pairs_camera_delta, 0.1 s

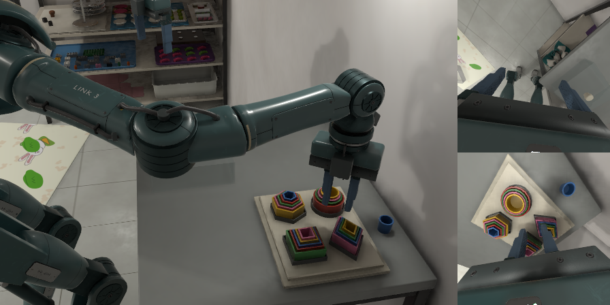R 194 85 790, -2 84 54, 91 24 -34, 29. L -189 -282 1127, 0 81 58, 65 44 -62, 110. Base. Camera 612, 0 -81 -58

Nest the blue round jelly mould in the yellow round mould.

R: position x=-4 y=-5 z=+6 rotation rx=+2.5 ry=+0.3 rz=-0.4 | L: position x=+0 y=+0 z=+0 | base forward=+0 left=+0 turn_left=+0.0
